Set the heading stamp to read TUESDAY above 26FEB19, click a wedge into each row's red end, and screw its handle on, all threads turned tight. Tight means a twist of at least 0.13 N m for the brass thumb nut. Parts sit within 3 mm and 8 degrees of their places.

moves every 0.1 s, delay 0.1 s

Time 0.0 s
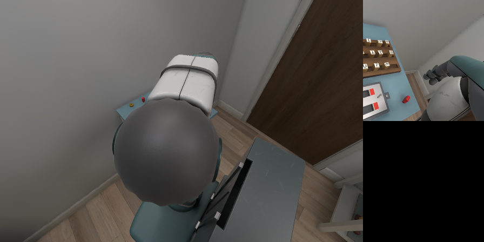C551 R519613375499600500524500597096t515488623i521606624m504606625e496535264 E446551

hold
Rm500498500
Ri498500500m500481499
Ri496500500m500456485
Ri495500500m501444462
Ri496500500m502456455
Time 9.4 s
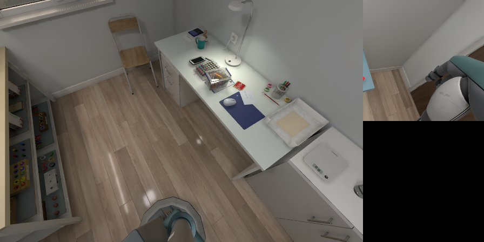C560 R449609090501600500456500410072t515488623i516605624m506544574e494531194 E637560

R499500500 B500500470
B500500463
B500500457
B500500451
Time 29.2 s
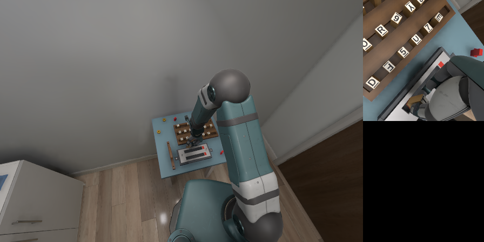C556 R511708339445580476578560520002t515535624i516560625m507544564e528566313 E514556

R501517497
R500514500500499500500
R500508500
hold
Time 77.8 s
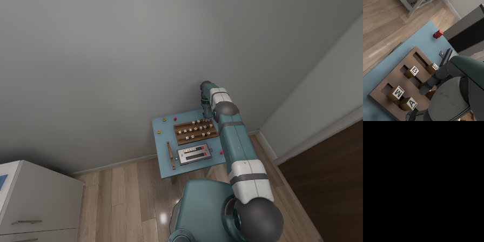C556 R541712392487598513523516404020t515522625i515571626m507544574e543617332 E514556

R500508500
R500512500i500494500
R500513500t499505500i500494500
R500510499t500505500i501494500
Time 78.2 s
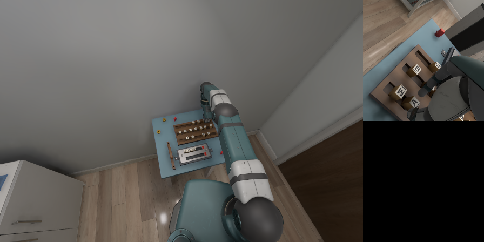C556 R541715392487598513523516404013t516527625i515566626m507544574e543620332 E514556

R500506500i501494500
Rt500505500i501494500
R500500500t500505500i501494500
R500498500t500504499i500496499
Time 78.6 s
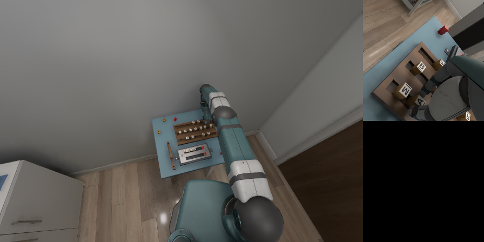C556 R540718392487598513523516404005t515532625i516560626m507544574e543624332 E514556

R500496500t501510497i501490496m500500498
R500489500t502516494i503484493m500500497
R500480499t502517494i503483493
R499474497501498501500t502518494i503482493m500500497
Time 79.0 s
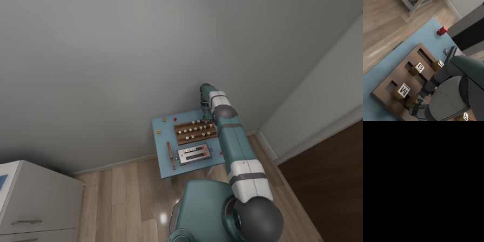C556 R540716392487598513523516404003t515533625i516558626m507544572e543621332 E514556

R499473493502494503500m500500497
R498479483503486507500m500500497
R497487471505478511500m500500497
R495494459509468515500
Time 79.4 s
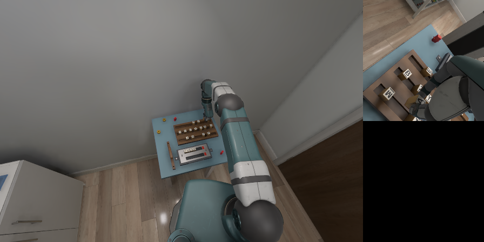C556 R540706389480597514531520407002t515534624i516558625m507544569e543602331 E514556

R493498451511460517500m500500497
R492501446511455516500
R491502446511453514500
R489502446511451512500m500500497
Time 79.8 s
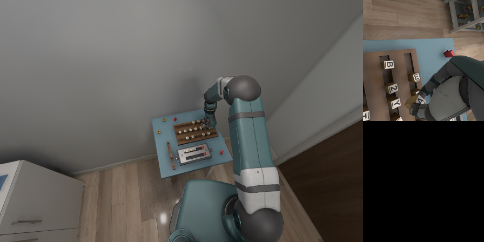C556 R536704370452587510567544440002t515534624i516558625m507544566e543577322 E514556

R489501448511451510500
R490503455510457507500
R492505464509465504500
R494511477506476502500
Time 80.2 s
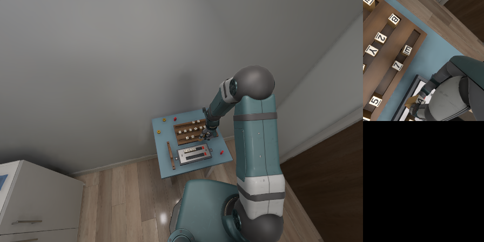C556 R531704348441579485580560502002t515534624i516558625m507544563e542565315 E514556

R497515487503486501500
R499517494501494500500
R500515498500498500500
R500510500
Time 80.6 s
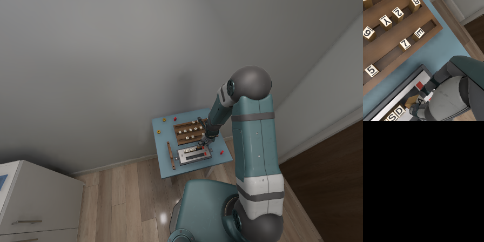C556 R529710340444579476575561526002t515534624i516558625m507544563e541566315 E514556

R500505501
hold
hold
hold
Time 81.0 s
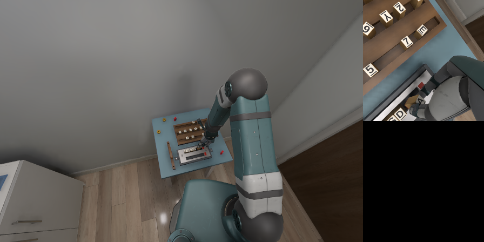C556 R529713340444579475575561526002t515534624i516558625m507544563e541569317 E514556

R500501500499502500500t501514495i502485495m500501500
R500501500498504500500t501512496i502488496
R499502500497505499500t501511497i502489497
R499503499497505499500t502509497i502489496
R499505499t501509498i501490497
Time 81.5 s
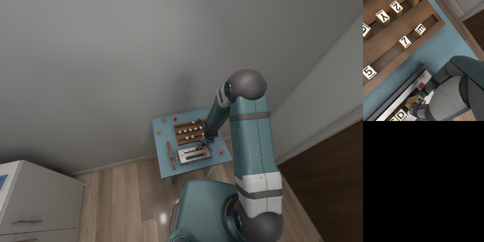C556 R529713340443579476576561521003t515534624i516559626m507545563e540570318 E514556

R500506500499501500500t501508498
R498506500i501491497
R496505499500499500500t501508498i501492497
R495503499500498500500
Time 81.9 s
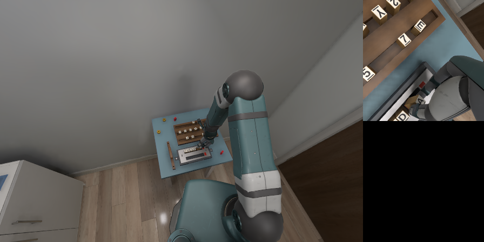C556 R528716340443579476577561517004t515533624i516559626m507545563e540572319 E514556

R495501499500498500500
R497500499i501492498
hold
Rt501507498m500500501
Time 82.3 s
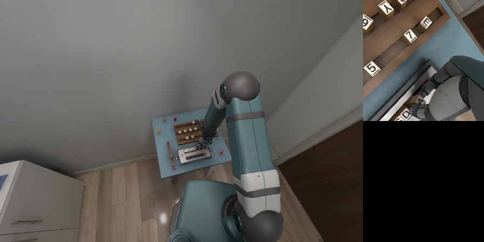C556 R527716340444579474577561519004t515534624i516559626m507545563e538572319 E514556

hold
R499500499t500505499i501493498
R498499499500499500500t500502500i500498500
R497499499t500499500i500501500m500500499
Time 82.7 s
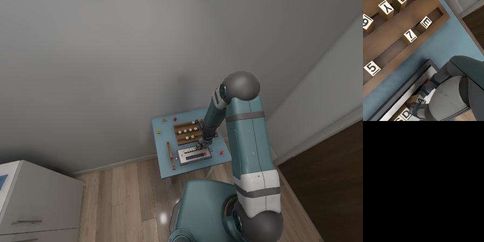C556 R526716340444579474577561519004t515534625i515560626m507545564e538572319 E514556

R496498499500499500500t500497500i500503500
R496498499500499500500t500495499i500504499
R497497499500499500500t500486499i500513498m500501503
R497495499i500513498m499499506
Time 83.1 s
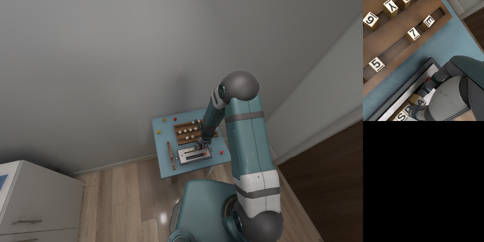C556 R525715339444579474576561520010t515530624i515564626m507545563e537572319 E514556

R499488500t500493500i500509499m499499505
R500482501499501500500i500502500m499500506
R502477506498507499500i500498501m500500505
R504478512495516498500m500499505
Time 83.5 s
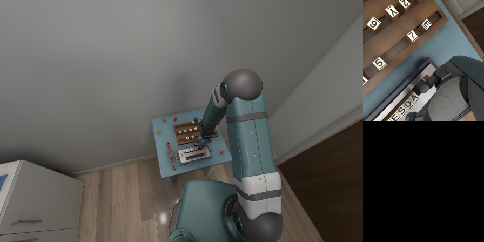C556 R524710339444579474577561519024t515521624i515574625m506545570e537568316 E514556

R506484521492527495500m500500502
R507492529489536492500m500500502
R508497535487542489500m500500501
R508498538487545485500
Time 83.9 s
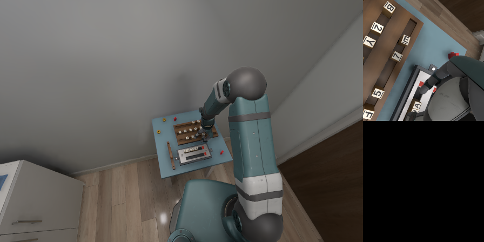C556 R527704350443581489581553476023t515521624i515573626m506544573e539567316 E514556

R507499539487546482500
R506499539487545480500
R505502538488540479500
R504506534490534480500
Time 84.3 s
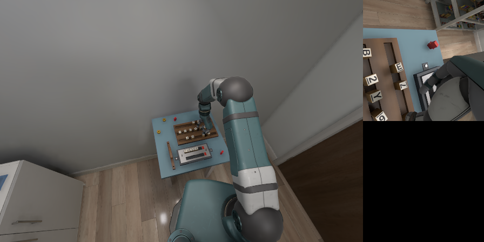C556 R531704367465594503556524421023t515521624i515573626m506544574e538580324 E514556

R503512525493525484500
R503516516495516489500
R502516508498508495500
R501514503
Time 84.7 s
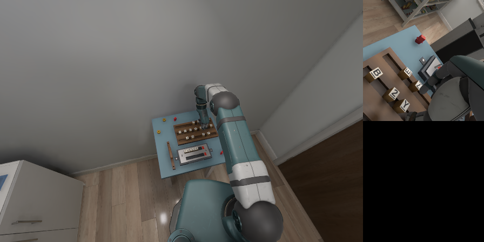C556 R533709377486599501531505405023t515521624i515573626m506544574e537602330 E514556

R500508500
R500503500500500500500
R500501500
hold
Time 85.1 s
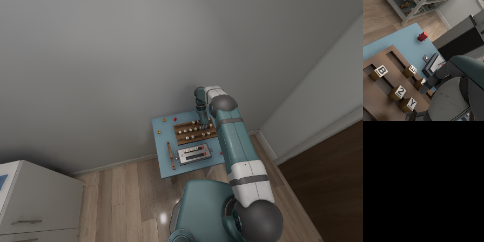C556 R533712377487599501530505405023t515521624i515573626m506544574e537606331 E514556

hold
hold
R500503500t500504500i500495500
R500507500
R500511500t500504500i500494500
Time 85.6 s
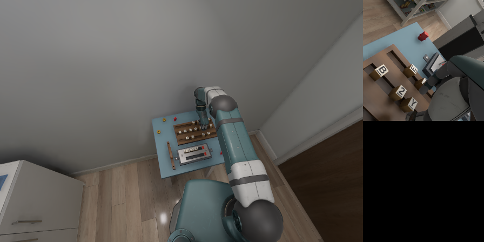C556 R533713377487599501530505405020t515522624i515571626m506544574e537607331 E514556

R500512500t500504500i500494500
R500509499i500494500
Rt500503500i500494500
R500501500t500504500i500494500
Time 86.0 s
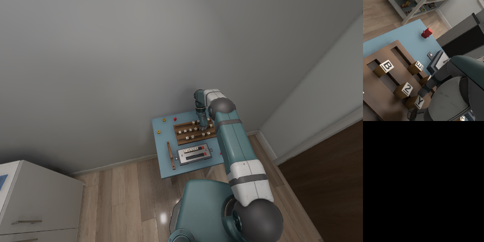C556 R533717377487599501530505405012t515527624i516564626m506544574e537611331 E514556

Rt500504500i500494500
R500500500t500504500i501494500
R500497500t500499500i500498499
R500490500t500506498i501492497m500500499
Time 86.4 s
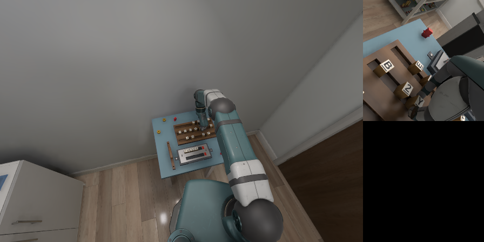C556 R533717377487599501530505405007t515529625i516560626m506544574e537611331 E514556

R500482500t501513496i502487495m500500497
R500476499501499501500t502518495i503484494
R500473498501497503500m500500497
R501477495503491507500i503484494m500500497
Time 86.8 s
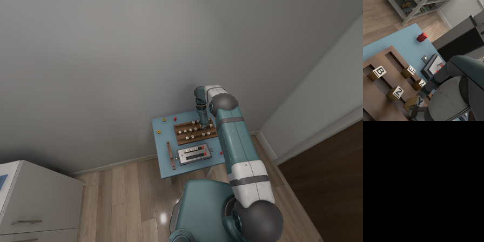C556 R533709377486599502531507405006t515530624i516558625m506544571e537604330 E514556

R502485491506484512500m500500497
R502494486510475517500m500500497
R502499482513467519500
R501500481515462519500m500500497
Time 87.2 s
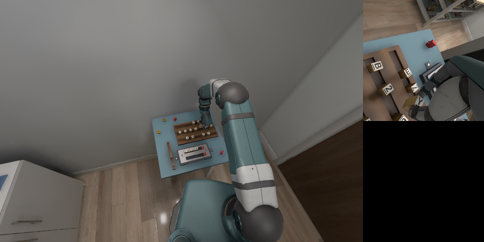C556 R533704372466594506554525419005t515531624i517558625m506544568e539588327 E514556

R501501481516460517500
R500501482517458514500
R499501482517456511500m500500497
R499500482518455508500
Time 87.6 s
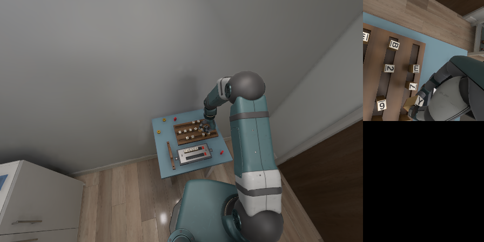C556 R532704364443582499579555471005t515531624i517558625m506544566e542573320 E514556

R498500483518455505500
R497499483518454501500
R496499483518453498500
R496499483519453495500
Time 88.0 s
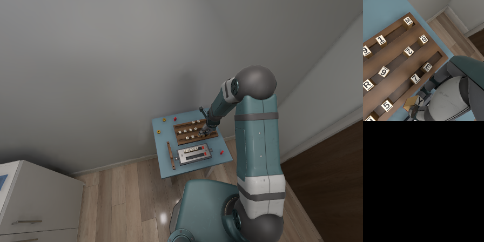C556 R531704356445581481572557540005t515531624i517558625m506544563e544565315 E514556

R495499482519453492500
R494498481519453489500
R493498480519453487500t503517495m500501499
R492499480519455485500
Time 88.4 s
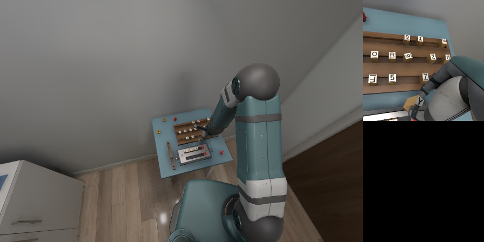C556 R531704348473593476530532590005t515531624i517558625m506544563e542561312 E514556

R492500481518459484500
R494504484515468487500
R496509489511478490500
R497514494506488494500
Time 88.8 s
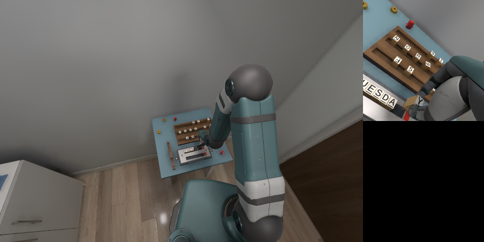C556 R529705341503600493482507598006t516531624i517558625m506545562e538562311 E514556

R498516497502495498500
R499515499
R500511500
R500506500
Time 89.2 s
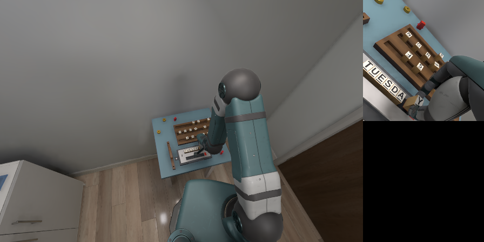C556 R529711340507600497475505597006t516531624i517558625m506545562e536568316 E514556

hold
hold
hold
R501500501501501501500t503515495i501485494
R501501501501502502500i501486495
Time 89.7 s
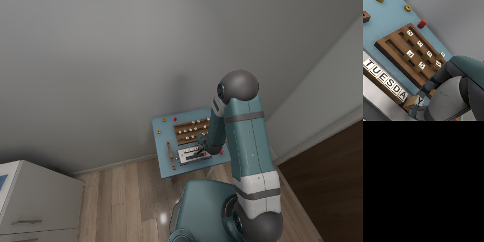C556 R529712340506600497475505597006t516531624i517558625m506545562e536570317 E514556

R501502501501503502500t503514496i501487495
R502503501501503502500t502513496
R502506500t501513496
R501509500500501501500
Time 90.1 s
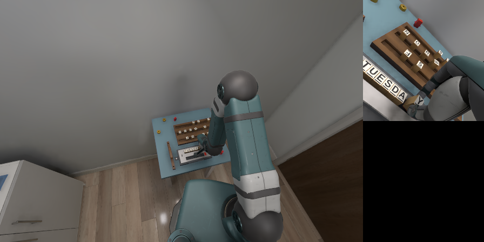C556 R529713341504600498479503598006t518531624i516558625m506545562e536571318 E514556

R499510500i502487496
R498509499
R497505499500499500500
R497502499t502512496
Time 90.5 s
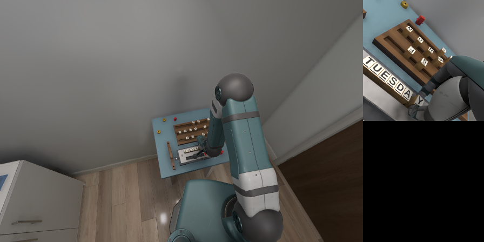C556 R529717341503600498479502598006t516531624i516559626m506545562e536575320 E514556

R498500499500499500500
R499500499
hold
hold
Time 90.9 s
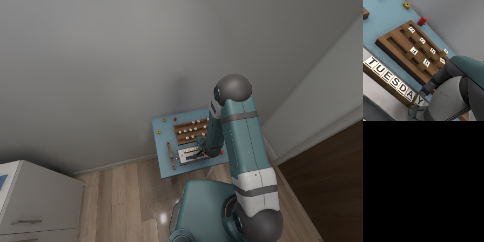C556 R528717340503600498478502598006t516531624i516559626m506545562e535576321 E514556

Rt501506499i501493498
Rt500499500i500499500
Rt500498500i500502500
Rt500496500i499504500
Rt500490500i500513499m500500502
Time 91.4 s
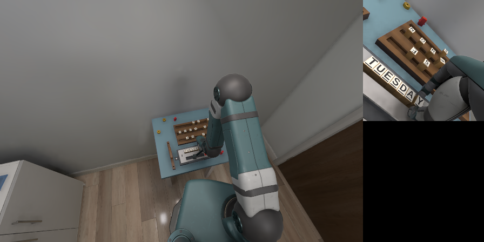C556 R528717340503600498478502598009t516529624i516560626m506545562e535576321 E514556

Rt500488500i500515499m500499507
Rt499494500i500510499m500499505
Rt499499500i500503500m500498508
Rm500500506
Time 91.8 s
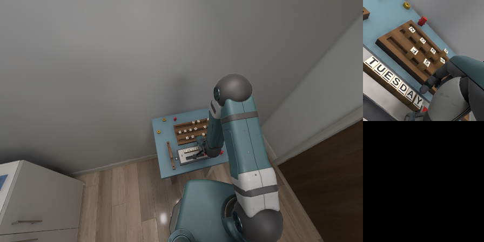C556 R528717340503600498478502598025t516519624i515574625m506544568e535576321 E514556

hold
Rm500501503
hold
R500499500m500500501
R500498500
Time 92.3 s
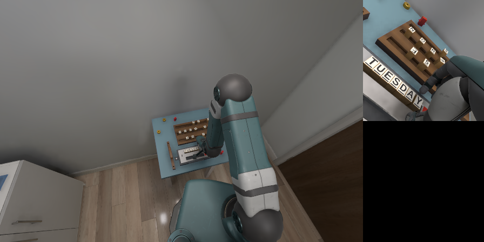C556 R528717340503600498478502598023t515521624i515573625m506544574e535576321 E514556

R500494500
R500489500
R501482501499502501500
R501476503497505503500
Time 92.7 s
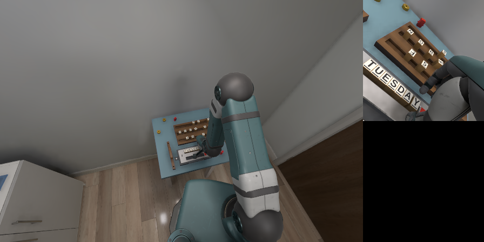C556 R528715340503600498478502598023t515521624i515573625m506544574e535573319 E514556

R503475507494513506500
R506480512490522511500
R509488517486532514500
R511495521482541517500
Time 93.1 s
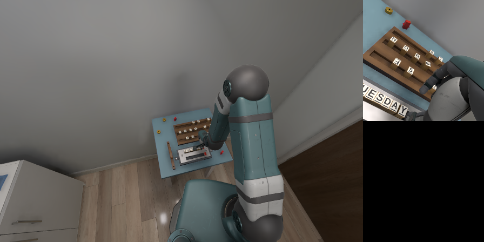C556 R529705343493599490496510599023t515521624i515573625m506544574e539563312 E514556

R512500522481546517500
R512501521482548515500
R512501520482548512500
R512501519482548510500
